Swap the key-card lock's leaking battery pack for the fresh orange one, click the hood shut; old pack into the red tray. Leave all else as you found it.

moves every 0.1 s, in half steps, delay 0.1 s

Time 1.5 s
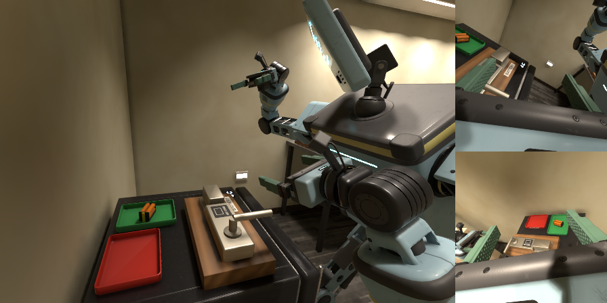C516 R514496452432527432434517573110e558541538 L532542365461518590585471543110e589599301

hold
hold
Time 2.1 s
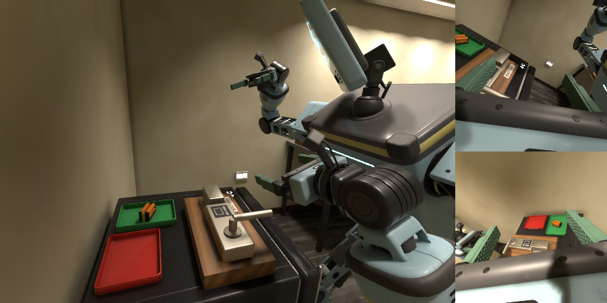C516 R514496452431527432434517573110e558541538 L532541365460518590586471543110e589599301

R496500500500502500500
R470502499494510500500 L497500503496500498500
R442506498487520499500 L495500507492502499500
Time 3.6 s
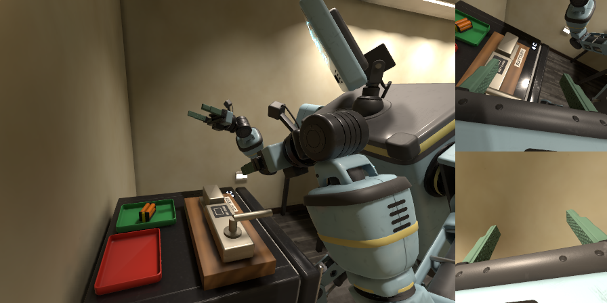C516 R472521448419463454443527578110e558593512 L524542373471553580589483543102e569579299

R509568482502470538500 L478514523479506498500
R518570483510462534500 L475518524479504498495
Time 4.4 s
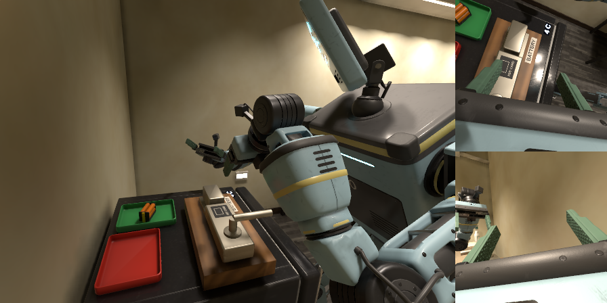C516 R480552443478452415407486533110e560578527 L513551384480576562592492539091e556565308

R537562494554464505500 L465536533481504499500
R533558492558468502500 L465536533483504500497
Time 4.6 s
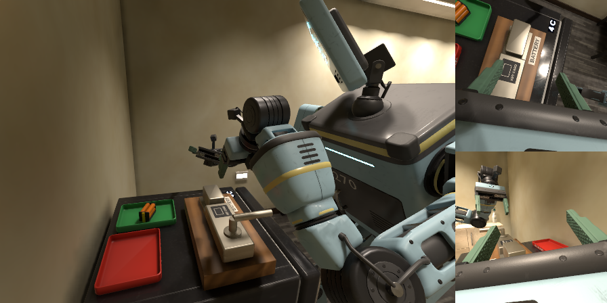C516 R485561442496471404403478511110e555568530 L508556389482581556592494538088e553562314

R525552486563474500500 L465536533484504498500
R518550482565478498500 L467534534484504498497e480482548
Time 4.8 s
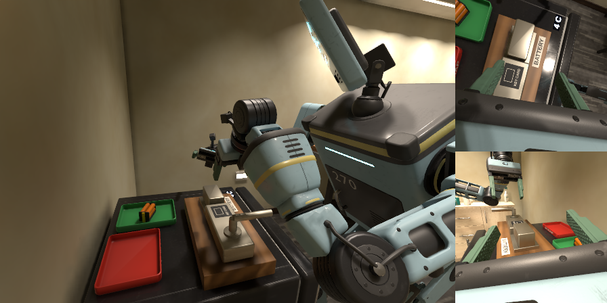C516 R489567441507493401403477495110e552563530 L504560393484585551593496537085e551560318

R511544474565482498500 L467534534484504498500e482484549
R501540466564486498500 L468532532486504498500e486484546
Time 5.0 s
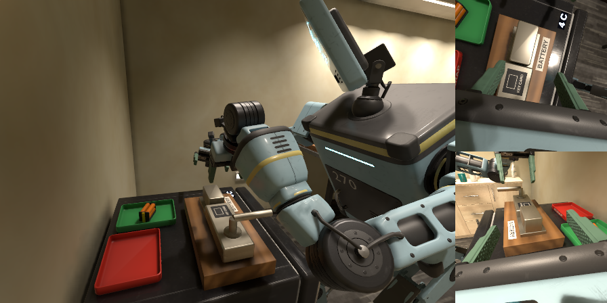C516 R490572439515517403404480482110e548559529 L501564396486588545594497535082e549558324

R491534459562492497500 L470528527487504499500
R483530456560494496500 L476522523489504500500
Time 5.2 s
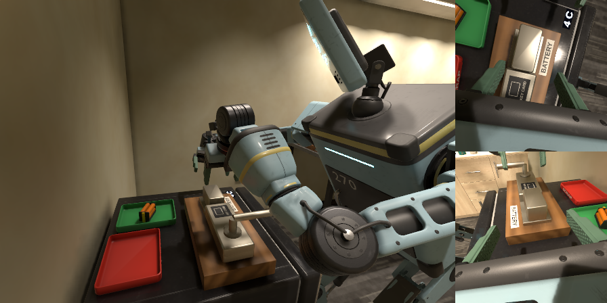C516 R490577435520539410405486473110e542559525 L497567400487590541594498534082e547556328

R479524455554496496500 L482518517491502501500
R478518459545496497500 L488512513494500500497
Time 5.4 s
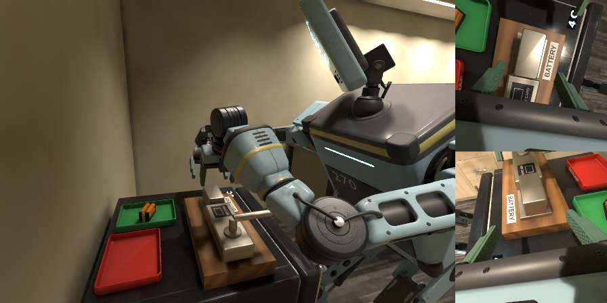C516 R488580431522557421405494469110e535558519 L495569402488592537595499532082e547555331

R486510475527498498500
L497502501
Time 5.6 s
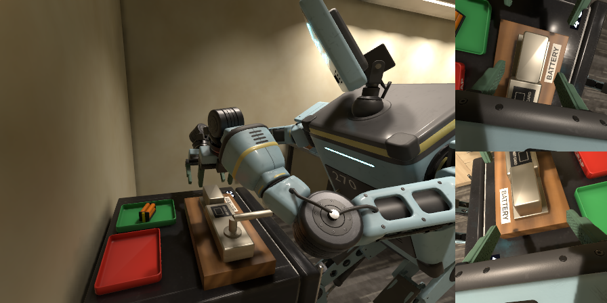C516 R486581427523566428405498468110e532558515 L494570403488593536595500532079e546554332

L500500500
R500500500
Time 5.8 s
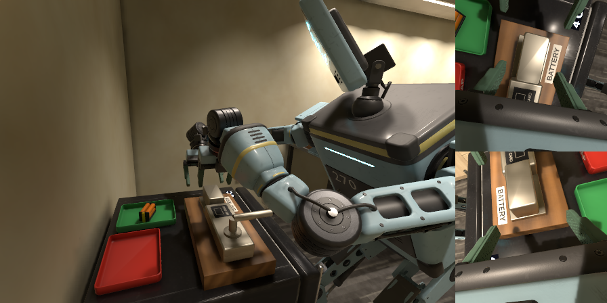C516 R486581426524569431405500468110e530558514 L494570403488593536595500533079e546554333

hold
hold
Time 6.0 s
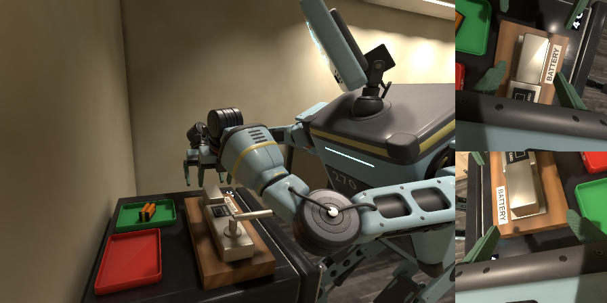C516 R486581426524568431405500468110e530558514 L494570403488593536595500533079e546554333

hold
R507512492 L498524510500500500497
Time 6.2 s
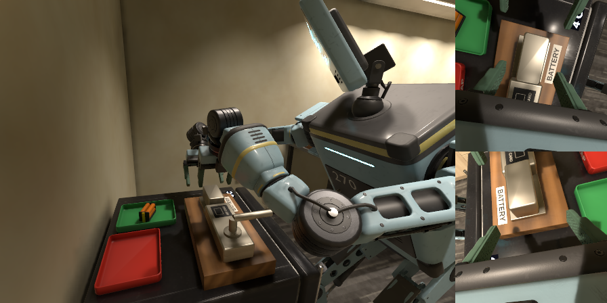C516 R486581426524568431405500468110e530558513 L494570403488593536595500533079e546554333

R513526484 L495548517
R515534478 L493564523499502502495
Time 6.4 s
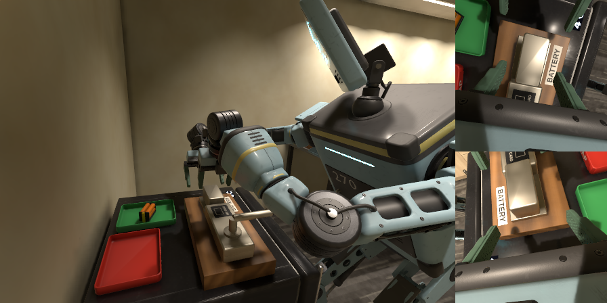C516 R487583425524568431405500468110e530558514 L493574404488593536595500533076e546555333

R515534480 L493564523
R510532487 L494554521500500500500
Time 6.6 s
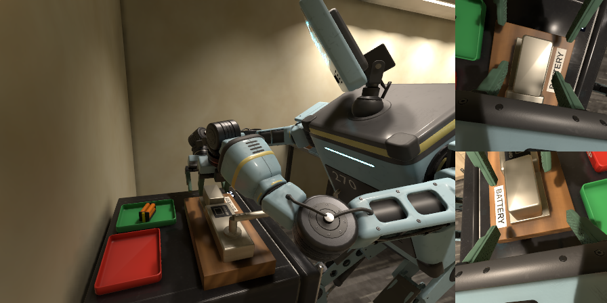C516 R488587423524568431405500468110e530560513 L492581407488593535595500532073e547558334

R507526494 L496538516
R503518499 L497518507
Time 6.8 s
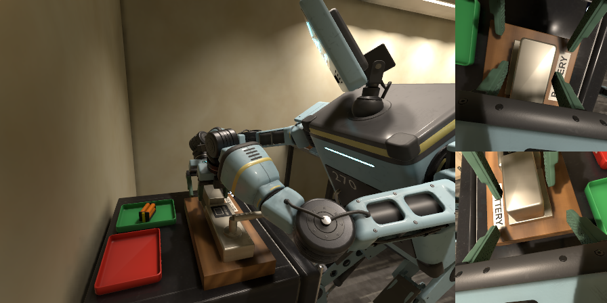C516 R489590422524568431405500468110e531561513 L492586409488593535595500532073e548561336

R500516500 L499506502
hold
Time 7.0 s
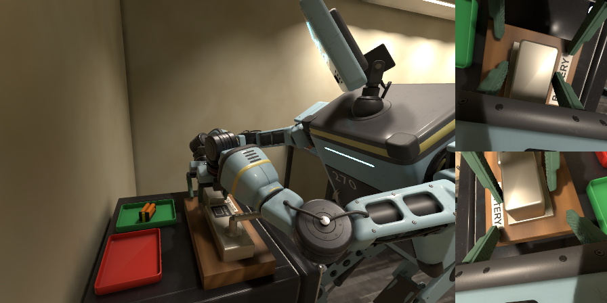C516 R489591421524568431405500468110e531562513 L492587409488593535595500532073e548561337

L500502500500500500460
L498500499500500500460
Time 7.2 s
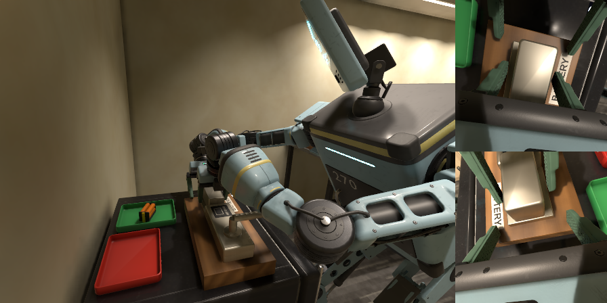C516 R489591421524568430405500468110e531562513 L492587409488593535595500532073e548561337

L498500499500500500460
L498500499500500500460
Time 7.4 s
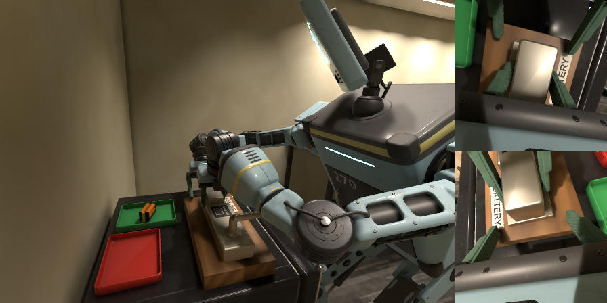C516 R489591421524568430405500468110e531562513 L492587409488593535595500532050e548562337

L500500500500500500490
L500500500500500500490
L500500500500500500490
hold
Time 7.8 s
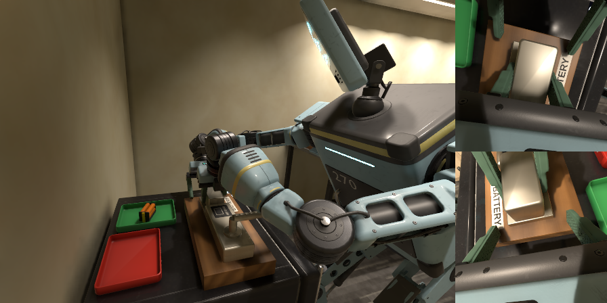C516 R489591421524567430405500468110e531562513 L492587409488593535595500532049e548562336

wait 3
L500492500
L500484500
L500476500
L500474500
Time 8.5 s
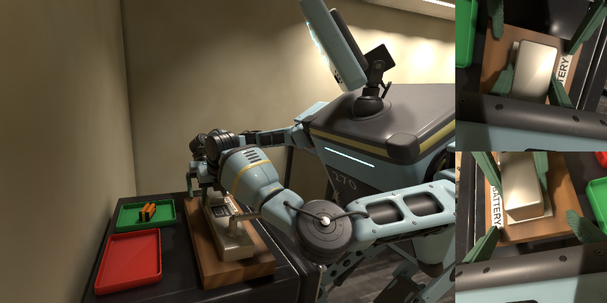C516 R489591421524567430405500468110e531562513 L492585409488593536595500532049e547560336

L498472499
L498462499
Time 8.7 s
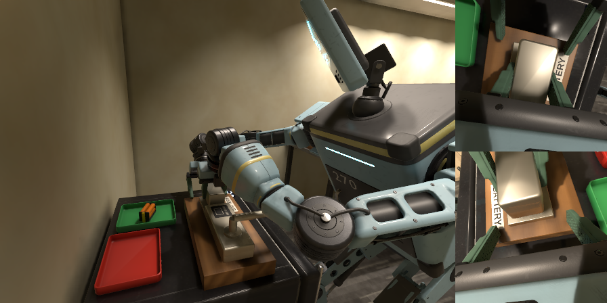C516 R489591421524568430405500468110e531562513 L492583409488593535595500532049e547559337

L498442499
R501510503 L500424494e491462505
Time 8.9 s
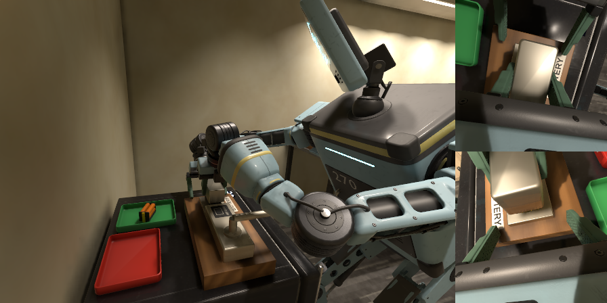C516 R489591421524567430405500468110e531562513 L492578409488593535595500532049e546555337

R501494503 L510422470e495466481
R500470500504500502493 L520436441e499466444
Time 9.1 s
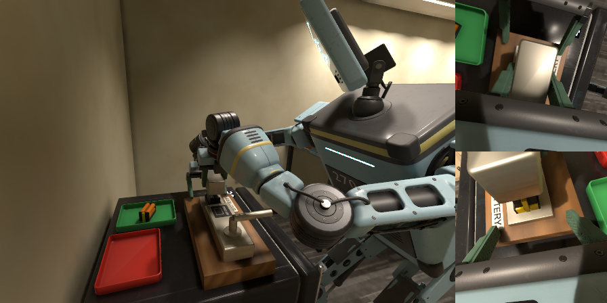C516 R489591422524568430405500468110e531562513 L492569408488593536595500532049e545551336

R500440494507500503500 L526458415e508482417
R505426489513500505485 L533482403e517500405
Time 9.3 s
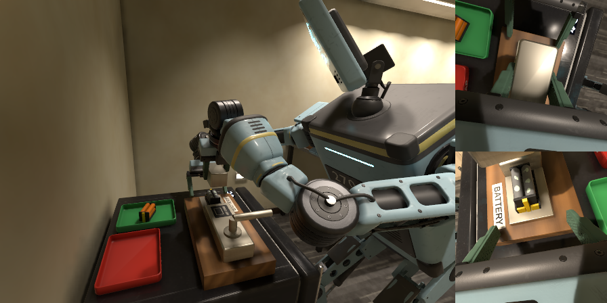C516 R489587421524569431405500468103e530559513 L495563401487593535595501532049e546549327

R507438483520500508500 L534496400e524498398
R506458479529500509486 L532498399501500498500e534496395
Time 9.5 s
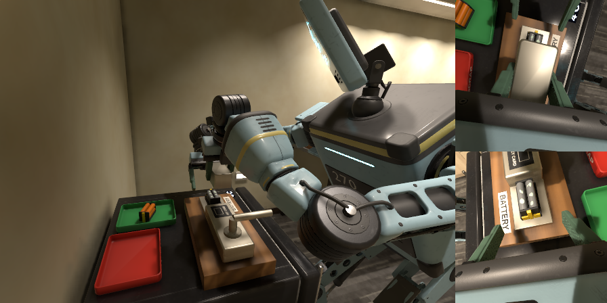C516 R490579420522573436405500468090e527556511 L498561390487593536595501532049e549549316

R507472477533500509500 L532496399503500499500e538502405
R507480477532500511488 L532496399e542506413
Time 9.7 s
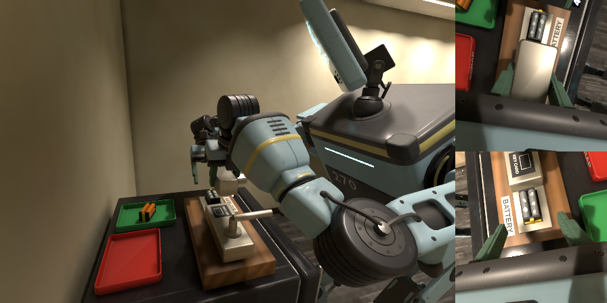C516 R491575418519581444405500468076e523552506 L502561379487592536595501532049e553549306

R508484480530500510500 L533498403e549496412
R507484483529500509495 L530498411e549492421
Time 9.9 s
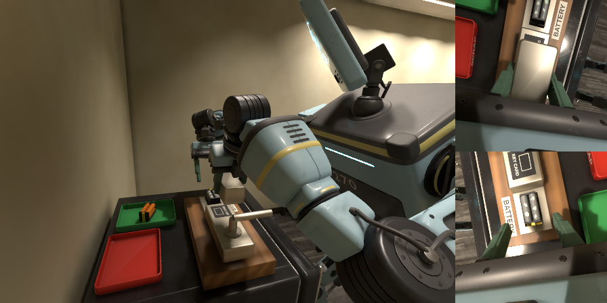C516 R491574416516586452405500468064e521551504 L505561371487592537595500532049e555549301

R503486486520500508500 L523496432e540496443
R504492491515500506500 L515500452
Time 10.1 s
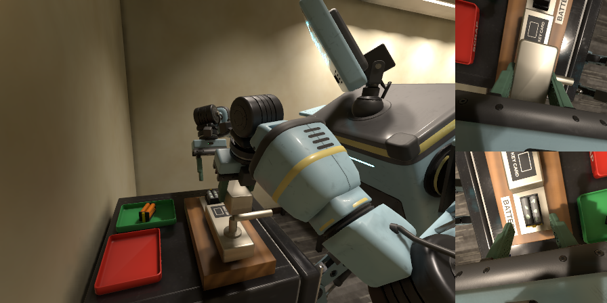C516 R492571414512592463405500468059e517547498 L509560359487592537595501533049e562548290

R502498496 L507500477
R501500498
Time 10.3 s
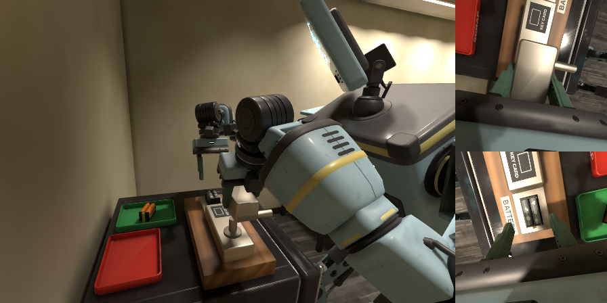C516 R492571413511594467405499468059e517546497 L510560356487592537595500532049e564548288

hold
R500500500
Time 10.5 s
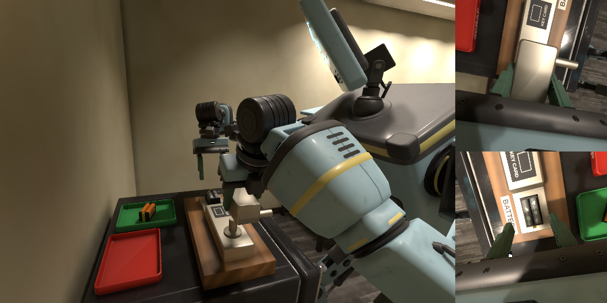C516 R492571413510594468405499468059e516546496 L510560355487592537595500532049e564548288

R500504500500500500496
R502520494
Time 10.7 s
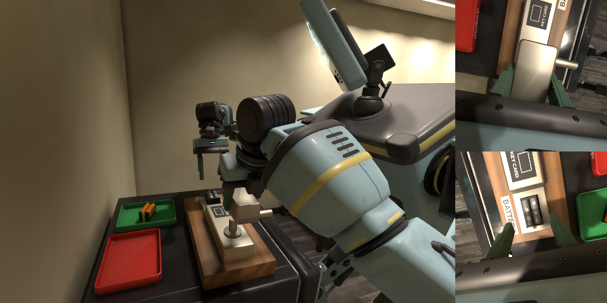C516 R492571413510594467405499468059e516546496 L510560355487592537595500532049e564548288

R503538488
R505550483501498498500
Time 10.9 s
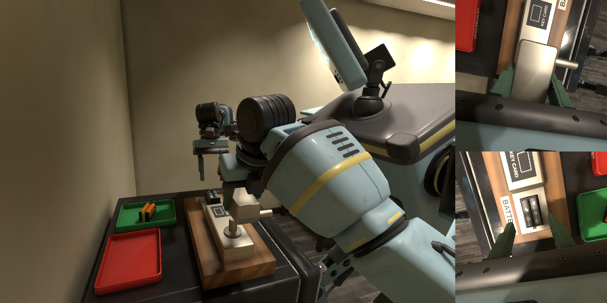C516 R492572412510594467405499468055e516547496 L510560355487592537595500532049e564548288

R505550483
R505542487e501512498
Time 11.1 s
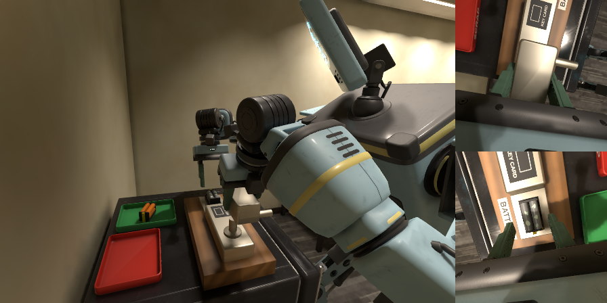C516 R493578411511594468405500468055e516549495 L510560355487592537595500532049e564548288

R504530491500500500497
R502516494
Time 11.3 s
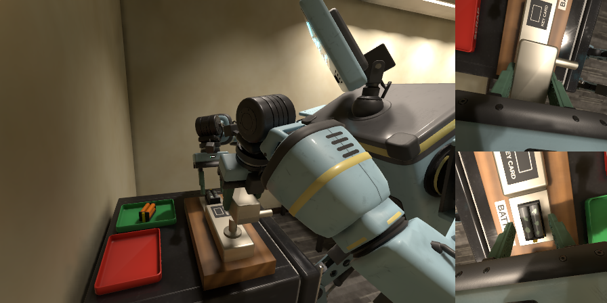C516 R494583409512594468405500467055e516551495 L510560355487592537595500532049e564548288

hold
hold
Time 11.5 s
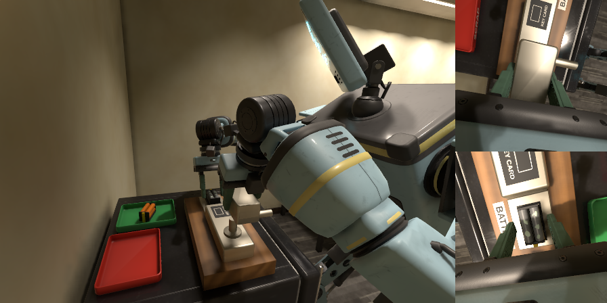C516 R494585408512594468405500467052e516551495 L510560355487592537595500532049e564548288

R499500502500500500460
R499500502500500500460
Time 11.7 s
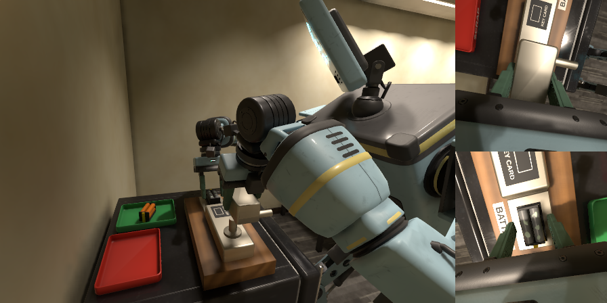C516 R494585408512594468405500467052e516551495 L510560355487592537595500532049e564548288

R500500500500502500462
hold
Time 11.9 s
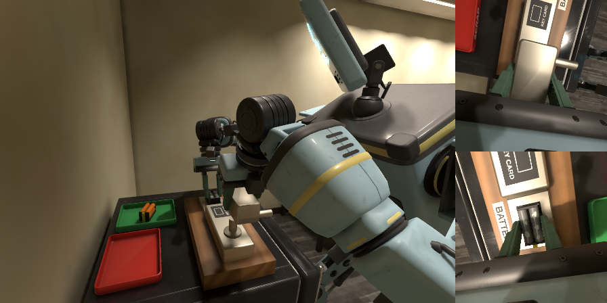C516 R494585408511594468405500467031e517551495 L510560355487592537595500532049e564548288

hold
hold
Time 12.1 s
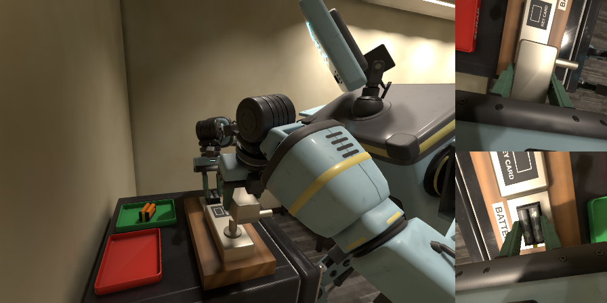C516 R494585408511594468405500468031e516551495 L510560355487592537595500532049e564548288

R500484500
R500468500
R495446496500502500500
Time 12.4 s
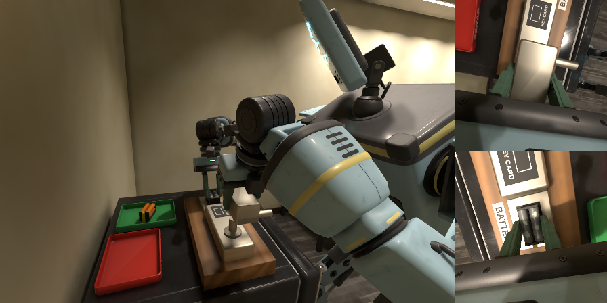C516 R494584408511594468405500468031e516551495 L510560355487592537595500532049e564548288

R490438487500506500500
R470454468500520500500
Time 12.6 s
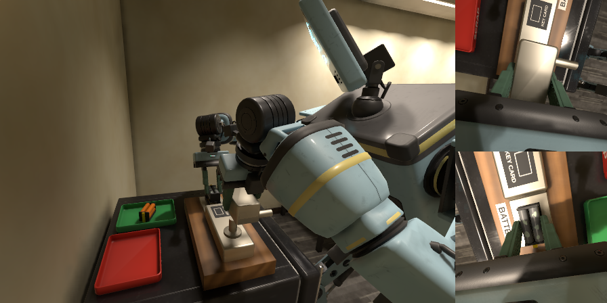C516 R493579408511594468405500469031e516549494 L510560355487592537595500532049e564548288

R451476450500532500500
R442492440500536500500
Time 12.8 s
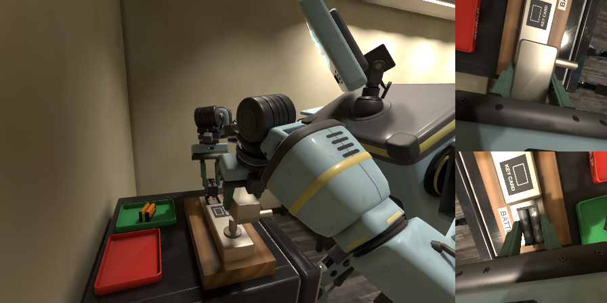C516 R491573405509594467403500475031e514546490 L510560355487592537595500532049e564548288

R442500440499538502500
R442504442499538502500
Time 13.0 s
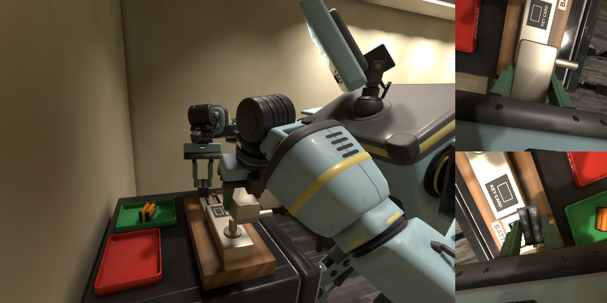C516 R484572399505594466401501488031e512545483 L510560355487592537595500532049e564548288

R440502441499540502500
R442502442499538502500
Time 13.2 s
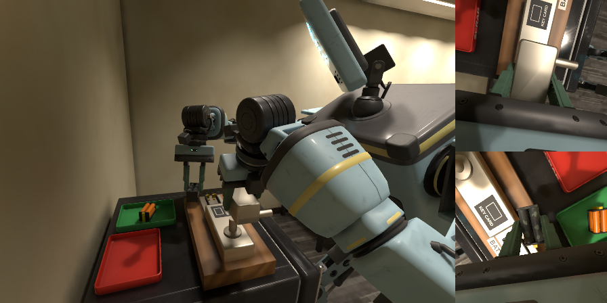C516 R478573392500594466400501502031e510544477 L510560355487592537595500532049e564548288

R442502440499538502500
R440502441500538500500
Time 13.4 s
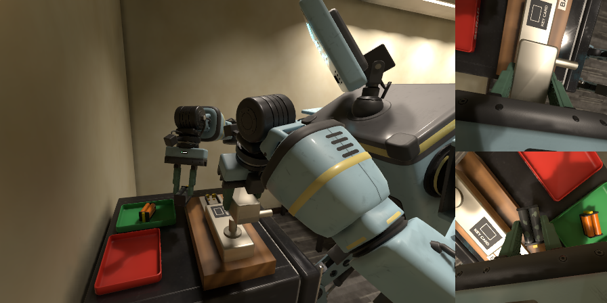C516 R472573386495594466401501516031e509543470 L510560355487592537595500532049e564548288

R440506441500538500500
R437520438499538502500
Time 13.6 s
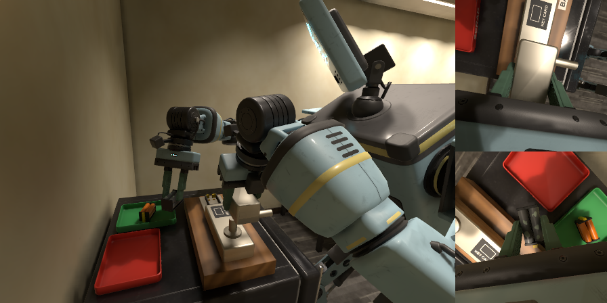C516 R464573378490594468406501533031e508541457 L510560355487592537595500532049e564548288

R438534436499534502500
R446554446501522503500
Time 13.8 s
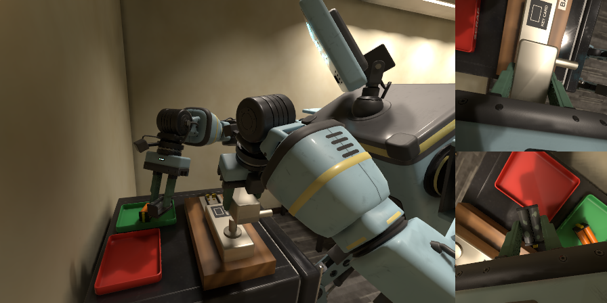C516 R459575373486594469410501543031e509540452 L510560355487592537595500532049e564548288

R460564460501510503500
R472560473
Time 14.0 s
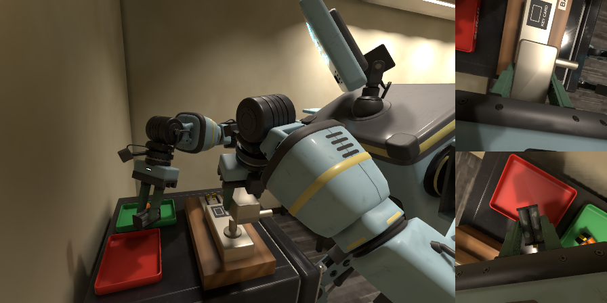C516 R453580367484594471414501551031e511540441 L510560355487592537595500532049e564548288

R482546482
R491524490
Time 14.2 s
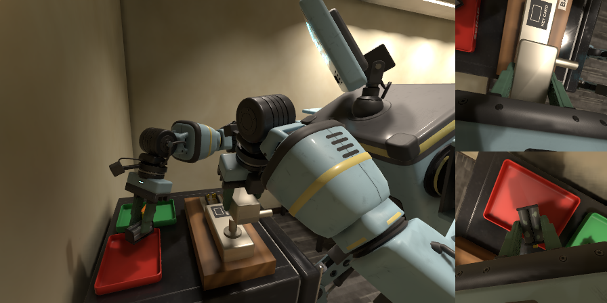C516 R450588363483594471414500552031e514542433 L510560355487592537595500532049e564548288

R497508497
hold
